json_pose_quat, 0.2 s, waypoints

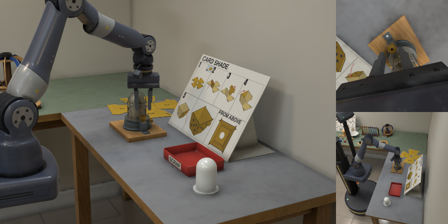R 513 167 113, -1 0 -100, -96 26 1, 34. Camera -25 -1437 632, 35 89 -30, 93 -37 0
{"arm": {"position": [0.513, 0.167, 0.113], "rotation": [0.006, 0.607, -0.795, -0.004], "gripper": 0.034}}

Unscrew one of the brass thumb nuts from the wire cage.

{"arm": {"position": [0.514, 0.167, 0.087], "rotation": [0.005, 0.593, -0.805, 0.000]}}
